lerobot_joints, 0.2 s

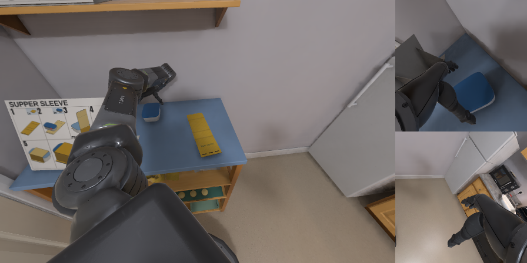R joints 50 81 -5 126 -93 100 -143, 341 -369 1179, 0 0 -100, 100 0 0, 96, tips 15 -12 123, 21 106 124, 4 106 125, -13 107 122, -28 104 102. L joints 93 66 -118 40 -110 96 -61, 316 763 942, -12 9 -99, 80 -58 -15, 96, tips 15 26 115, 21 -119 116, 4 -120 117, -12 -120 113, -28 -114 95. Torso joints 320. Base. Head 47 45. Camera 57 60 1413, 47 52 -72, 73 -68 -2
{"right_j1.pos": 49.6, "right_j2.pos": 81.4, "right_j3.pos": -5.0, "right_j4.pos": 125.8, "right_j5.pos": -93.2, "right_j6.pos": 100.1, "right_j7.pos": -143.2, "right_grip.pos": 100, "right_thumb_x.pos": 15.0, "right_thumb_y.pos": -12.0, "right_thumb_z.pos": 123.1, "right_index_x.pos": 21.1, "right_index_y.pos": 105.7, "right_index_z.pos": 124.2, "right_middle_x.pos": 3.9, "right_middle_y.pos": 106.2, "right_middle_z.pos": 125.3, "right_ring_x.pos": -12.5, "right_ring_y.pos": 106.7, "right_ring_z.pos": 121.6, "right_little_x.pos": -28.2, "right_little_y.pos": 104.4, "right_little_z.pos": 102.2, "left_j1.pos": 93.0, "left_j2.pos": 65.7, "left_j3.pos": -117.9, "left_j4.pos": 40.1, "left_j5.pos": -109.6, "left_j6.pos": 95.7, "left_j7.pos": -61.0, "left_grip.pos": 100, "left_thumb_x.pos": 14.7, "left_thumb_y.pos": 25.7, "left_thumb_z.pos": 115.4, "left_index_x.pos": 21.1, "left_index_y.pos": -119.0, "left_index_z.pos": 116.0, "left_middle_x.pos": 3.7, "left_middle_y.pos": -120.1, "left_middle_z.pos": 117.0, "left_ring_x.pos": -12.5, "left_ring_y.pos": -120.1, "left_ring_z.pos": 113.1, "left_little_x.pos": -27.8, "left_little_y.pos": -113.5, "left_little_z.pos": 95.5, "t1.pos": 320.4, "forward.pos": 0.0, "left.pos": 0.0, "turn_left.pos": 0.0, "pan.pos": 47.0, "tilt.pos": 44.9}

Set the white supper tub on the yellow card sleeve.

{"right_j1.pos": 49.6, "right_j2.pos": 81.3, "right_j3.pos": -5.0, "right_j4.pos": 125.8, "right_j5.pos": -93.2, "right_j6.pos": 100.1, "right_j7.pos": -143.2, "right_grip.pos": 100, "right_thumb_x.pos": 14.9, "right_thumb_y.pos": -11.9, "right_thumb_z.pos": 123.1, "right_index_x.pos": 21.1, "right_index_y.pos": 105.6, "right_index_z.pos": 124.3, "right_middle_x.pos": 3.9, "right_middle_y.pos": 106.2, "right_middle_z.pos": 125.3, "right_ring_x.pos": -12.6, "right_ring_y.pos": 106.7, "right_ring_z.pos": 121.6, "right_little_x.pos": -28.2, "right_little_y.pos": 104.3, "right_little_z.pos": 102.2, "left_j1.pos": 92.6, "left_j2.pos": 65.4, "left_j3.pos": -117.9, "left_j4.pos": 39.7, "left_j5.pos": -109.4, "left_j6.pos": 95.4, "left_j7.pos": -61.0, "left_grip.pos": 100, "left_thumb_x.pos": 14.3, "left_thumb_y.pos": 25.6, "left_thumb_z.pos": 115.5, "left_index_x.pos": 21.0, "left_index_y.pos": -119.0, "left_index_z.pos": 115.9, "left_middle_x.pos": 3.7, "left_middle_y.pos": -120.5, "left_middle_z.pos": 116.7, "left_ring_x.pos": -12.4, "left_ring_y.pos": -120.1, "left_ring_z.pos": 113.1, "left_little_x.pos": -28.3, "left_little_y.pos": -115.8, "left_little_z.pos": 93.5, "t1.pos": 320.4, "forward.pos": -0.1, "left.pos": 0.1, "turn_left.pos": 0.0, "pan.pos": 46.8, "tilt.pos": 44.9}
